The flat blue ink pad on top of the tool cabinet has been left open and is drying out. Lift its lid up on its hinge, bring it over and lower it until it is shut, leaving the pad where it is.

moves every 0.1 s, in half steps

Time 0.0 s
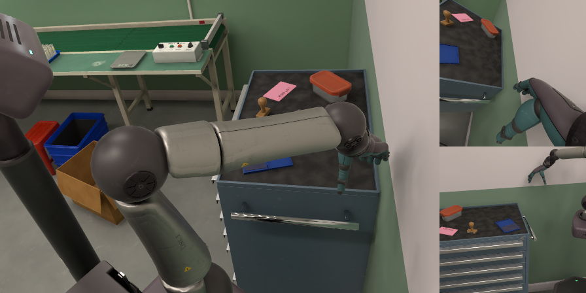C539 R556649400500600500565500576096t515488623i521606624m504606625r487607622l472604602e464576340

R499500498
Rt500499499i500502499
Rt500492497i500509496m500505498r500503499
Rt498485492i500516491m500513492r500510495l499505497
Rt499480487i500522485m500519487r500516490l499511492
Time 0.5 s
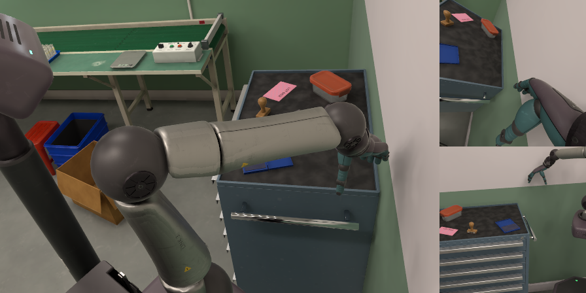C539 R556649400500600500565500576096t515481620i521611622m504611623r487610620l472605602e464576340

Rt500483487i500515488m500518486r500517488l498518484
Rt500490491i500511489m500512490r500511491l499514487
Rt501496495r500507493
Rr500506495l499505494
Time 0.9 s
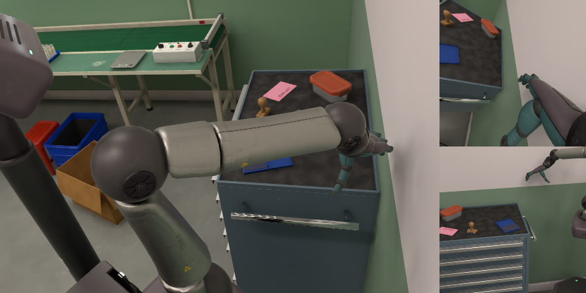C539 R556649400500600500565500576096t514464607i521629608m504629609r487627608l470622587e464576340

Rt501501500i500499501m500499501r500502498l500501499
R498500504500498500500t500508508i500487511m500488510r500489509l502490510
R495502514500496500500t500512509i500487510
R487508537500490497500t500511508i500492505m500489508r500489508l502494506
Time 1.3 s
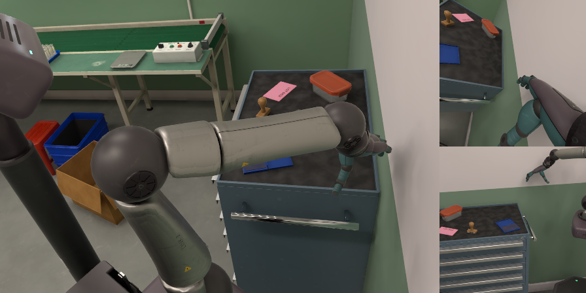C539 R556649400500600500564500577096t515470613i521621616m504621616r487621613l471616593e464576340

R479516562499484496500t500508505i500495503l501497502
R467524591500478493500i500494503m500499500l500499501
R459530611499472491500t500494496i500498502m500499501
R451534624497468490500t500496498
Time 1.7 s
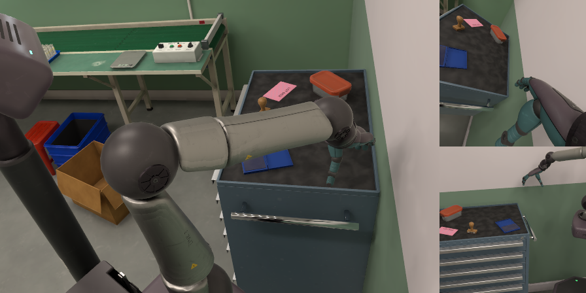C539 R553652410503600499558499582096t515478618i521614619m504617619r487617616l472614595e468576341

R449536631497468490500t500499499
R449540634499466488500t500502501
R450544632500466490500t500502501
R450548632500466490500t500506503i500496501m500498500
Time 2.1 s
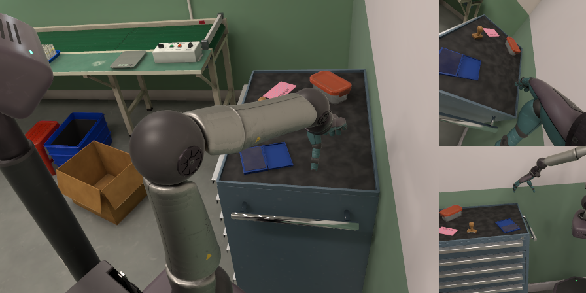C539 R545658433509600499540498592096t515476616i521616618m504616620r487616616l472613596e477576347

R451552630500466490500t500516506i500490503m500495501
R451556630499466488500t500501501i500501500m500501500
R451562624499466488500
R452570621500466490500t500492497i500506498
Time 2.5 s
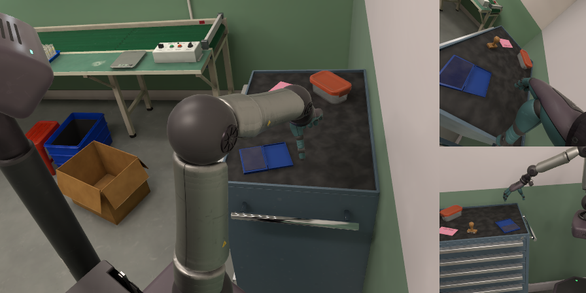C539 R538666452514599499524497597096t515484620i521612620m504614620r487616616l472613596e487578358

R454578614500466490500
R462586597499468491500
R469590577499470491500
R479582550500476493500
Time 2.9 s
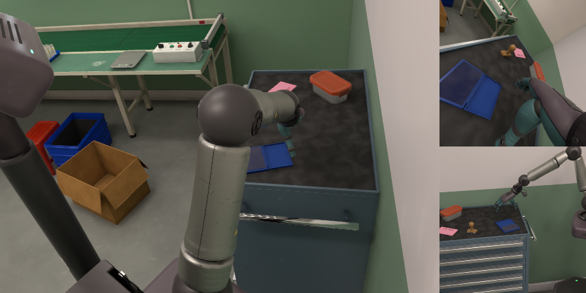C539 R532679470519598501506498600096t515478618i521616619m504616620r487616616l472613596e497584372

R487564527501482494500
R493540510
R498520501
hold
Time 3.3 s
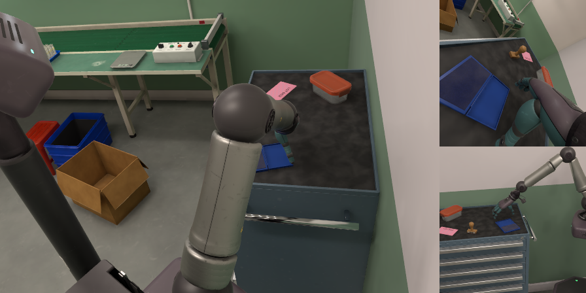C539 R530689475522597503496498600096t515478618i521616619m504616620r487616616l472613596e501587377

hold
hold
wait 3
R501496494
hold
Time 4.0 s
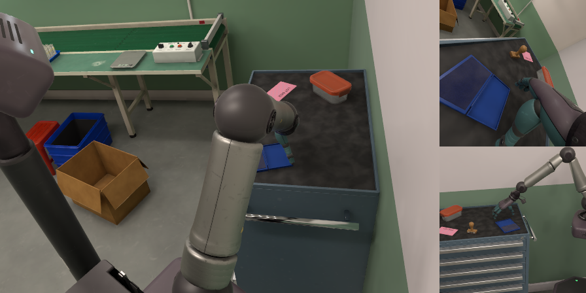C539 R530689475522597503496497600096t515478618i521616619m504616620r487616616l472613596e501587377

hold
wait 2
R499502498
R499506498
R500510500500498500500
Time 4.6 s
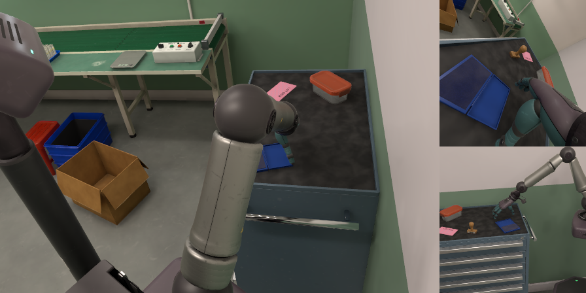C539 R530689475522597503496497600096t515478618i521616619m504616620r487616616l472613596e501587377

R500512500
R498512501
R498514501
R498514501
